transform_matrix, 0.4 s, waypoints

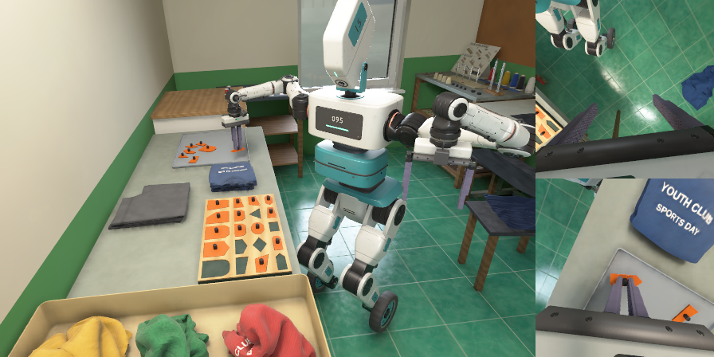R 134 -603 847, 0 0 -100, 95 -31 0, 12. L 320 430 1015, 0 0 -100, -35 94 0, 128. Base. Camera 1216 702 1529, -62 -63 -46, -70 72 -4
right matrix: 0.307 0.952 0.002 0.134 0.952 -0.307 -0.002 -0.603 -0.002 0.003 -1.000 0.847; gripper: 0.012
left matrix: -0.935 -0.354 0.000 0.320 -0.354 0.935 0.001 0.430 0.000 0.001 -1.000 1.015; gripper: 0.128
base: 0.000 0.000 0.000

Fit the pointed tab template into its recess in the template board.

right matrix: 0.309 0.951 0.001 0.134 0.951 -0.309 0.001 -0.603 0.001 0.001 -1.000 0.919; gripper: 0.007
